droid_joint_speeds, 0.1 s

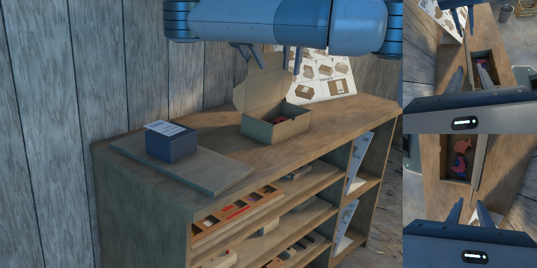R joints 87 27 -89 79 88 -90 -47, 703 -164 188, -1 0 -100, 99 15 -1, 40. L joints 87 37 -89 94 107 -53 -31, 672 41 248, 9 -64 -76, -99 -15 0, 42. Torso joints 759. Base. Camera -346 960 583, 75 -52 -41, -56 -83 3

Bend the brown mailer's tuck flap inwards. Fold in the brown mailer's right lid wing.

[-0.01, 0.02, 0.01, 0.02, -0.01, 0.02, -0.04, 1.00, 0.00, -0.01, -0.01, -0.01, -0.01, 0.00, 0.01, 0.99, -0.001, 0.000, 0.000, 0.00]
